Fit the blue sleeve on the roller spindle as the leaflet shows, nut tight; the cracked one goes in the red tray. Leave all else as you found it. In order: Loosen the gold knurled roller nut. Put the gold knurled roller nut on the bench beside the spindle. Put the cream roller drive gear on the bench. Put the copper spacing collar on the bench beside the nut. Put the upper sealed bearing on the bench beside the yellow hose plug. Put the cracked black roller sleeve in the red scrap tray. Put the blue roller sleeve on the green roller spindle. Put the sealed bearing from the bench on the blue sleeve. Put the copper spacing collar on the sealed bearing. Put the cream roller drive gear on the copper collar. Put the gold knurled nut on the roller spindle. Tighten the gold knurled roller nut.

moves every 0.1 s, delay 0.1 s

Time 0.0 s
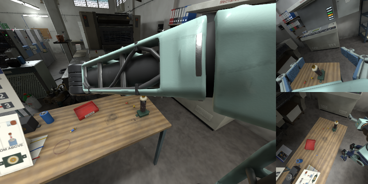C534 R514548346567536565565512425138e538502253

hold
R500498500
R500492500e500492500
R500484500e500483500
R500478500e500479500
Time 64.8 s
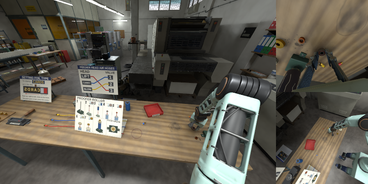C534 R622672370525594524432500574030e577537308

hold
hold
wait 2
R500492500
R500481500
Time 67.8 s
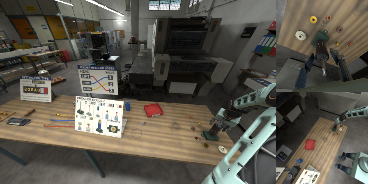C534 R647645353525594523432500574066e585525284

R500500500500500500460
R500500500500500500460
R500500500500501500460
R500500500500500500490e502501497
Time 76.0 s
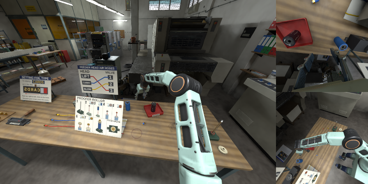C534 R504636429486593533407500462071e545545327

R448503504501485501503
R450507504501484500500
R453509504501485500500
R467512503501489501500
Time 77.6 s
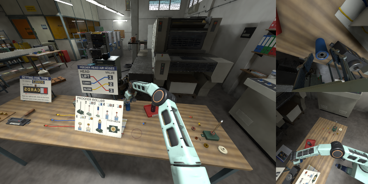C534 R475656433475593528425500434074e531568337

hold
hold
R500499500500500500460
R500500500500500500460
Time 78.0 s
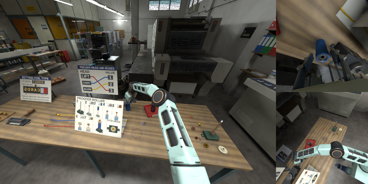C534 R475658433475593528425500434073e531569338

R500500500500500500460
R500500500500500500460
R500500500500500500460
R500500500500500500490
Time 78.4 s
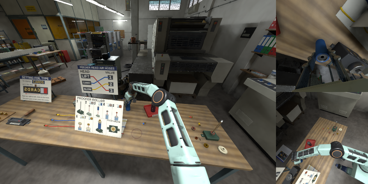C534 R475658433475593528425500434049e531569338

R500500500500500500490
R500500500500500500490
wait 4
R500495500
R500488500
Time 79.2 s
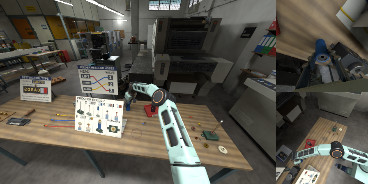C534 R475658433475593528425500434049e531569338

R500476501
R503467499500501500500
R515462493500506500500
R530463487500512500500e525458484
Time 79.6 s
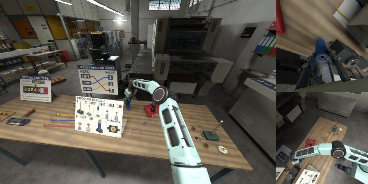C534 R476647432476593528424500435049e531565336

R542468482500513500500
R546474479499513500500
R548479478499513500500
R548481478499512500500
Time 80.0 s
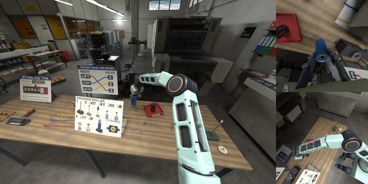C534 R494635424482593533413500451049e543546327

R549482478499512500500
R549483478499512500500
R549484478499512499500
R548484478499511499500
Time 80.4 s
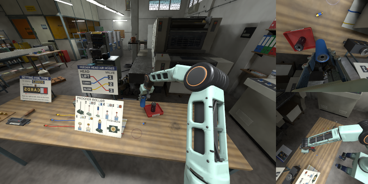C534 R515627414488593536405500468049e552531314

R549485478500511500500e515479471
R549485478500512500500e515482472
R550485478499512500500e511483472
R549486478499511500500e507485473
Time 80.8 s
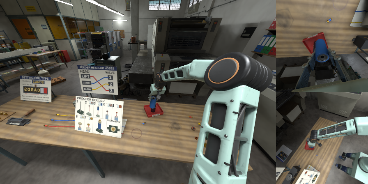C534 R537621404495593537401500486049e558522301

R550486478500511500500e506486473
R550486478500512499500e505488474
R549486478499512499500e503489477
R549486478499511500500
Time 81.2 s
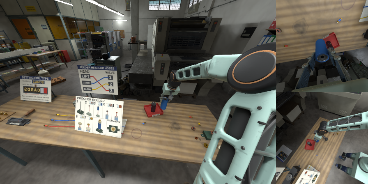C534 R558616394501593537400500504049e561515289

R550486478500511500500
R550486477500512500500
R549486478500512500500
R549486478500511499500
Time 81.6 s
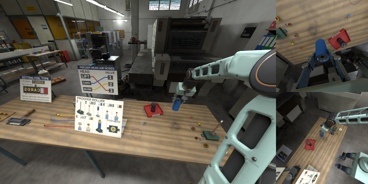C534 R580610384507593536402499521049e561511279

R550486478500511499500
R550485478500512499500
R549486478500512500500
R550486478500512500500
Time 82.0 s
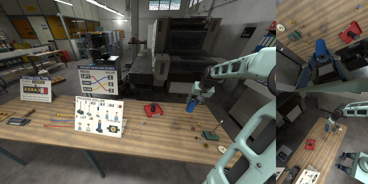C534 R602604374514593535407500538049e562509273

R549486477500512500500
R549486478500513499500e509502493
R549486478500513499500
R550486477500513499500
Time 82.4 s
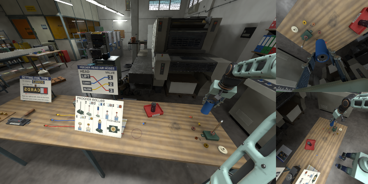C534 R624598364520593531416500554049e565510270

R549487478500513500500
R544488480500513500500
R533490485500511499500
R520494490500508499500
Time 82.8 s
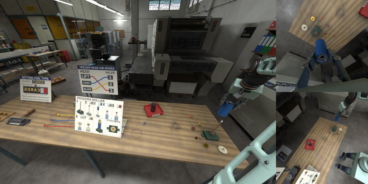C534 R644593354525593526428500570049e570512270

R508496496500505499500
R502498499
hold
hold
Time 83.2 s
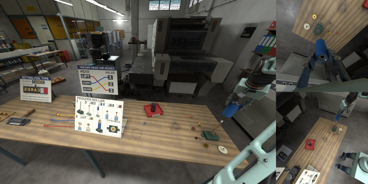C534 R647593352527593525433500574049e571512270

R499507500
R500517500
R500527499
R500530499501500500500
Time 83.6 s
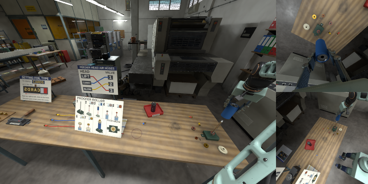C534 R648598353528593525433500574049e572513270

R499525499
R499517499
R499513499
R500515499
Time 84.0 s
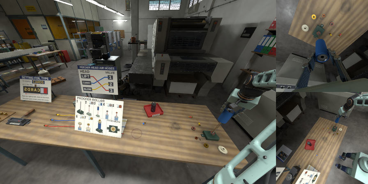C534 R647609353528593526432500574049e574514272

R500522499
R499531499
R499538500
R499541500e515511509
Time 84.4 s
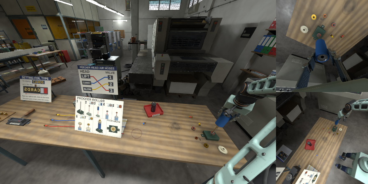C534 R647620352527593526432500574049e576516274

R499542500500500500500e516513510
R500541500
R499531500
R499520499
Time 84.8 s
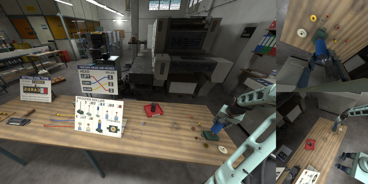C534 R647639352528593526432500574049e583521278

R499509499
hold
hold
R500498500
R500499500
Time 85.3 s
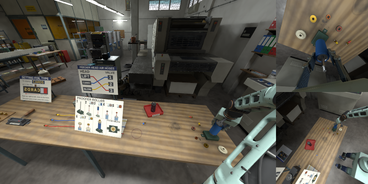C534 R647643352528593526432500574049e585523281

R500500500
R500502499
R500503499
R499503500
R498503501
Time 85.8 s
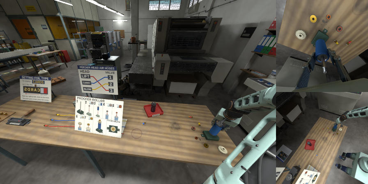C534 R647644352527593526432500574049e585524281

R498502501
hold
hold
R499501501500500500514
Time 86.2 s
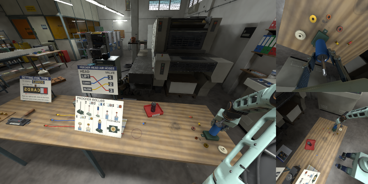C534 R647645353528593526432500574049e585524282

hold
hold
hold
hold
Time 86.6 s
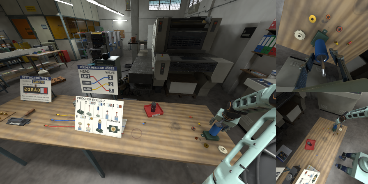C534 R647645353528593526432500574063e585525282

hold
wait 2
R500493500
R500485500
R500473500
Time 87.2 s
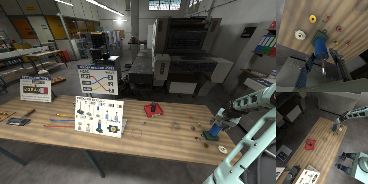C534 R647643353528593526433500574063e585524282

R500464500
R500457500
R498456501500500500497
R489459507
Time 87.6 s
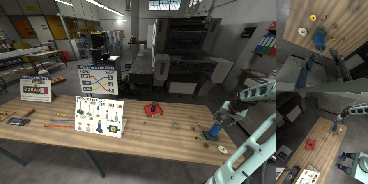C534 R647627353528592526433500574063e580519277

R478464515499500501491
R466480523
R459500528499500501495e489498511
R460518528
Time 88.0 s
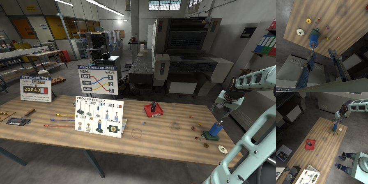C534 R636615361527593525433500574052e572514276

R465532523499500501500
R475543516
R486550509
R494554504500500501500
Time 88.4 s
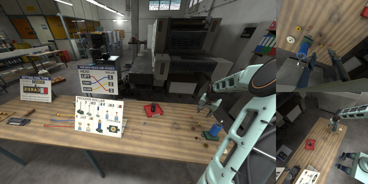C534 R623630370527593523433501574049e571517285

R499555501
R500554499
R500550499
R500538499500500500500
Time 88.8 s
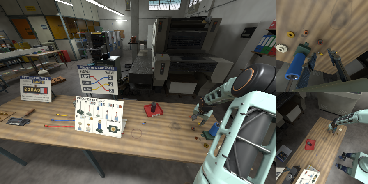C534 R622654370526594523433500574049e575526296

R500525500
R500511500
hold
hold
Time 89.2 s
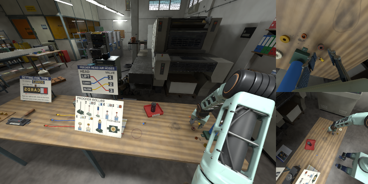C534 R622664370526594523433500574049e577532303

hold
R500509500
R500518500
R501521500
R501518500
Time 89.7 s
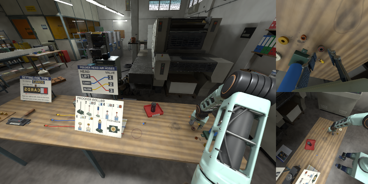C534 R622668370525594523433500574049e577534305

R500510500
hold
hold
R500500500500500500460
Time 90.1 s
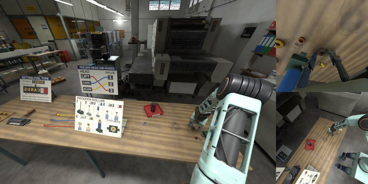C534 R622673370526594523433500574050e577537308

R500500500500500500460
R500500500500500500460
R500500500500500500463
R500500500
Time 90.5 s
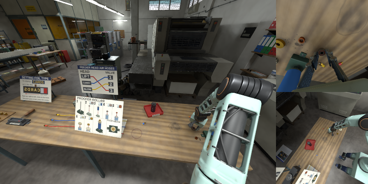C534 R622672370526594523433500574031e577537308

hold
hold
hold
R500492500
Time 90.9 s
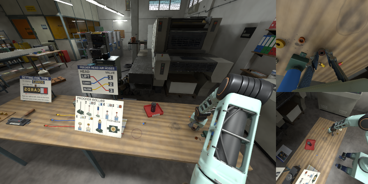C534 R622673370526594523433500574030e577537308

R500481500e502489487
R500466500
R500455500
R499449500
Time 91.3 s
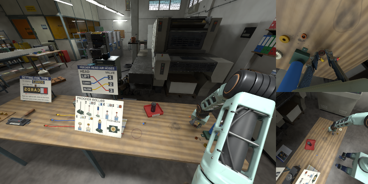C534 R622662370526594523433500574030e577532303

R500446500
R501447499
R503447498
R509449495
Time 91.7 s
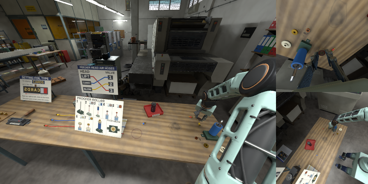C534 R622638370526594523433500574030e573522291

R518452490
R528462482
R536473477
R540484475e514500481
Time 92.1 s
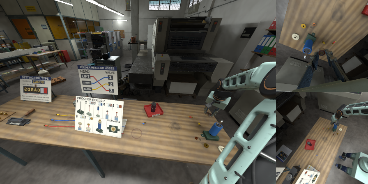C534 R631619364526594523433500574030e572516281

R540493474
R531499479
R520500488
R509500494
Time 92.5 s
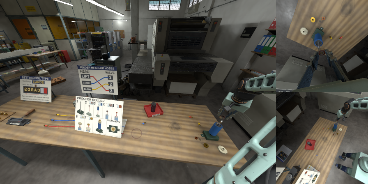C534 R646616354525594523433500574030e577516274

R503500498
hold
hold
R500506501
R500512501
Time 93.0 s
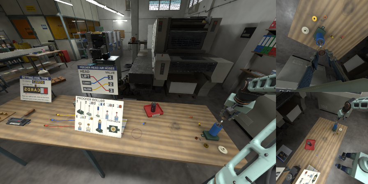C534 R648616353526594523433500574030e578517274

R500516500
R499516500
R499517500
R500519500
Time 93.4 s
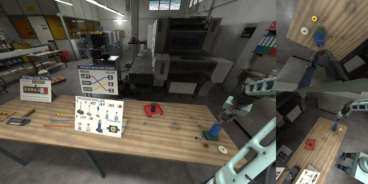C534 R647623353526594523433500574030e580518275

R500522500
R499525501
R499518501
R499511501
